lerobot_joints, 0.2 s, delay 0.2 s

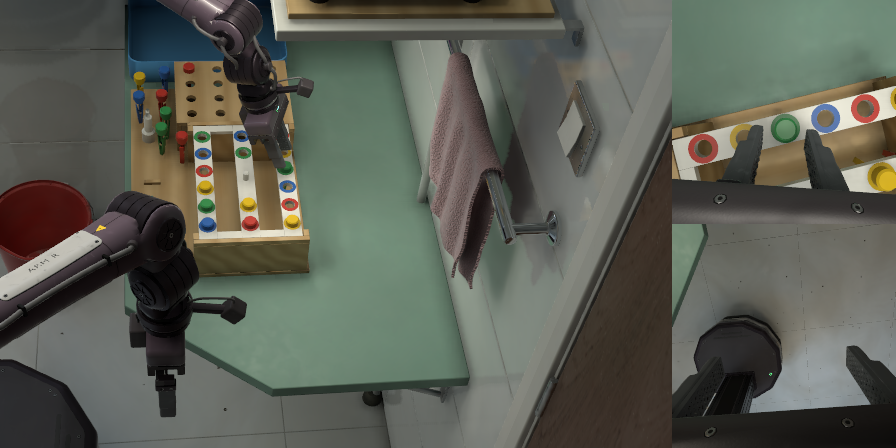R joints 140 61 -133 117 -82 20 138, 420 -309 1062, 0 0 -100, 0 -100 0, 110. L joints 84 47 -103 78 -52 -5 103, 624 274 873, 33 -10 -94, -30 -96 0, 37. Torso joints 758. Base. Camera 446 -1114 2317, 14 64 -76, 99 -10 9
{"right_j1.pos": 140.3, "right_j2.pos": 61.0, "right_j3.pos": -133.2, "right_j4.pos": 116.9, "right_j5.pos": -82.3, "right_j6.pos": 20.4, "right_j7.pos": 138.5, "right_grip.pos": 100, "left_j1.pos": 83.8, "left_j2.pos": 47.3, "left_j3.pos": -102.8, "left_j4.pos": 77.8, "left_j5.pos": -52.2, "left_j6.pos": -5.3, "left_j7.pos": 102.7, "left_grip.pos": 34, "t1.pos": 757.7, "forward.pos": 0.0, "left.pos": 0.0, "turn_left.pos": 0.0}

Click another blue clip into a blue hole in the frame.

{"right_j1.pos": 140.5, "right_j2.pos": 60.9, "right_j3.pos": -133.1, "right_j4.pos": 116.7, "right_j5.pos": -82.5, "right_j6.pos": 20.7, "right_j7.pos": 138.3, "right_grip.pos": 100, "left_j1.pos": 86.3, "left_j2.pos": 62.3, "left_j3.pos": -104.9, "left_j4.pos": 93.5, "left_j5.pos": -52.4, "left_j6.pos": -8.8, "left_j7.pos": 105.0, "left_grip.pos": 34, "t1.pos": 755.3, "forward.pos": -0.1, "left.pos": 0.0, "turn_left.pos": 0.0}
